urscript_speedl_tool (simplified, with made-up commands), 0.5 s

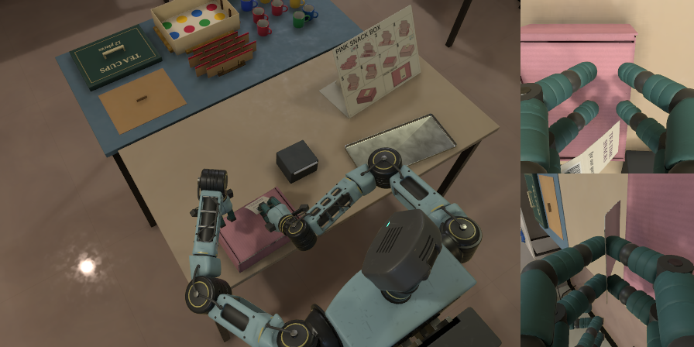R -9 1279 660, -44 57 69, 31 82 -48, 0, tips 18 -6 131, 19 4 130, -19 5 129, -19 -6 131. L -152 1283 632, 0 100 0, -55 0 84, 15, tips 18 16 131, 19 -16 131, -19 -15 131, -19 16 131. Base. Camera 2224, -2 85 52, 100 2 0

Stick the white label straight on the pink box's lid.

right: speedl(in_tool([-0.001, 0.000, -0.001, 0.00, 0.00, 0.00]), a=5)
right: rq_move(255)
right: set_thumb([0.000, 0.000, 0.000])
right: set_index([0.000, 0.000, 0.000])
right: set_middle([0.000, 0.000, 0.000])
right: set_ring([0.000, 0.000, 0.000])
left: speedl(in_tool([0.000, 0.000, 0.000, 0.00, 0.00, 0.00]), a=5)
left: rq_move(218)
left: set_thumb([0.000, 0.000, 0.000])
left: set_index([0.000, 0.000, 0.000])
left: set_middle([0.000, 0.000, 0.000])
left: set_ring([0.000, 0.000, 0.000])
set_base([0.000, 0.000, 0.000])
